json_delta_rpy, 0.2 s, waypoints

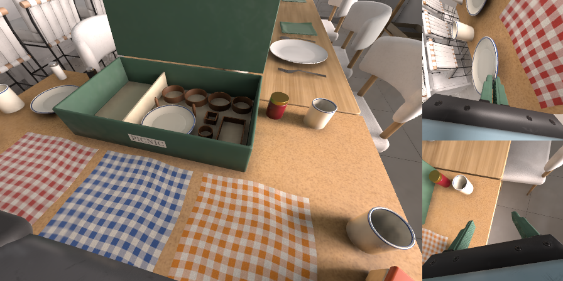R 590 -376 199, 39 18 -90, 42 -91 0, 81. L 284 685 71, 56 47 -68, -51 -45 -74, 5. Base. Head 14 50. Camera 236 19 391, 62 16 -77, 24 -97 0

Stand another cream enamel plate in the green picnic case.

{"right": {"rotation": {"roll": 0.2, "pitch": 0.1, "yaw": -0.1}}, "left": {"position": {"x": -0.2, "y": -0.2, "z": 15.7}, "rotation": {"roll": 0.0, "pitch": -0.3, "yaw": -0.5}, "grip": 0.00}, "base": {"forward": -0.4, "left": 0.3, "turn_left": 0.0}, "head": {"pan": 0.0, "tilt": 0.1}}
